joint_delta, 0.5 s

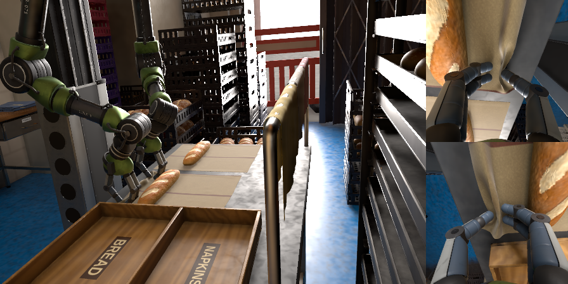R joints -5 -31 98 3 -107 5, 150 -209 15, -1 0 -100, 100 0 -1, 13, tips 0 -14 143, 12 16 145, -12 16 145. L joints -59 -13 86 33 -96 55, 151 -9 16, 0 0 -100, -100 0 0, 14, tips 0 16 144, 12 -16 145, -12 -15 145. Torso joints 825. Base. Camera 717 -1063 470, -29 91 -29, 96 28 -8

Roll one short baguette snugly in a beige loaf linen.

R502506498499496498504t500497502i500502502m500501501 L509503496496495492503t500502501i500500501m500499501 B500500500
